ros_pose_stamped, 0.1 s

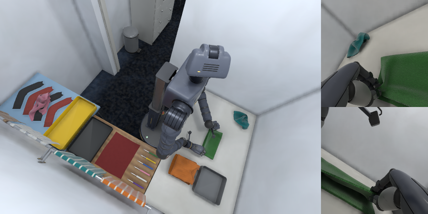R 446 -121 817, 71 13 -70, 70 5 72, 0, tips 15 43 124, 22 51 126, 3 49 126, -13 47 121, -28 49 109. L 440 110 811, 5 5 -100, -75 -66 -7, 0, tips 16 -38 124, 22 -52 126, 4 -48 126, -13 -47 122, -28 -49 110. Base. Camera 48 -497 2085, -10 38 -92, 85 51 12
right_pose: {position: {x: 0.4457, y: -0.1214, z: 0.8171}, orientation: {x: 0.616, y: 0.684, z: 0.311, w: 0.236}}
right_gripper: {position: 0.0000}
right_thumb: {thumb_x: 0.0151, thumb_y: 0.0425, thumb_z: 0.1240}
right_index: {index_x: 0.0223, index_y: 0.0509, index_z: 0.1259}
right_middle: {middle_x: 0.0030, middle_y: 0.0485, middle_z: 0.1257}
right_ring: {ring_x: -0.0127, ring_y: 0.0467, ring_z: 0.1213}
right_little: {little_x: -0.0278, little_y: 0.0494, little_z: 0.1095}
left_pose: {position: {x: 0.4398, y: 0.1102, z: 0.8110}, orientation: {x: -0.911, y: 0.410, z: -0.014, w: 0.032}}
left_gripper: {position: 0.0000}
left_thumb: {thumb_x: 0.0162, thumb_y: -0.0377, thumb_z: 0.1242}
left_index: {index_x: 0.0220, index_y: -0.0525, index_z: 0.1259}
left_middle: {middle_x: 0.0040, middle_y: -0.0483, middle_z: 0.1261}
left_ring: {ring_x: -0.0128, ring_y: -0.0468, ring_z: 0.1221}
left_little: {little_x: -0.0280, little_y: -0.0491, little_z: 0.1096}
base: {forward: 0.0000, left: 0.0000, turn_left: 0.000}

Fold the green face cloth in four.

right_pose: {position: {x: 0.4458, y: -0.1214, z: 0.8140}, orientation: {x: 0.616, y: 0.684, z: 0.311, w: 0.236}}
right_thumb: {thumb_x: 0.0224, thumb_y: 0.0862, thumb_z: 0.0955}
right_index: {index_x: 0.0174, index_y: 0.0226, index_z: 0.1107}
right_middle: {middle_x: 0.0057, middle_y: 0.0343, middle_z: 0.1174}
left_pose: {position: {x: 0.4392, y: 0.1108, z: 0.8069}, orientation: {x: -0.911, y: 0.410, z: -0.014, w: 0.032}}
left_thumb: {thumb_x: 0.0221, thumb_y: -0.0824, thumb_z: 0.0962}
left_index: {index_x: 0.0189, index_y: -0.0267, index_z: 0.1116}
left_middle: {middle_x: 0.0051, middle_y: -0.0343, middle_z: 0.1171}
left_ring: {ring_x: -0.0128, ring_y: -0.0472, ring_z: 0.1220}
left_little: {little_x: -0.0277, little_y: -0.0495, little_z: 0.1096}
